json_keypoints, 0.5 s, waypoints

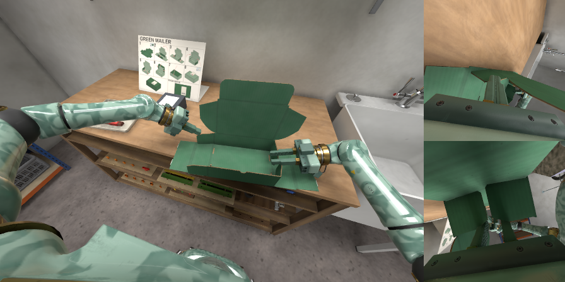R 502 -109 870, -14 93 -34, -99 -13 4, 27. L 538 196 876, 29 -73 -61, 21 -58 79, 0. Base. Head 17 50. Camera 169 23 1295, 62 19 -77, 29 -96 0
{"right": {"points": [519.0, -221.3, 910.1, 525.7, -106.4, 868.7, 479.2, -112.5, 870.8]}, "left": {"points": [503.1, 283.7, 949.9, 540.3, 190.0, 884.1, 536.2, 201.5, 868.3]}, "base": [0.0, 0.0, 0.000], "head": [0.295, 0.872]}

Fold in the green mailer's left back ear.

{"right": {"points": [519.7, -221.1, 900.8, 526.3, -106.3, 859.4, 479.4, -112.5, 861.5]}, "left": {"points": [497.8, 271.6, 927.9, 531.8, 180.0, 857.2, 526.4, 195.8, 838.5]}, "base": [0.0, 0.0, -0.001]}
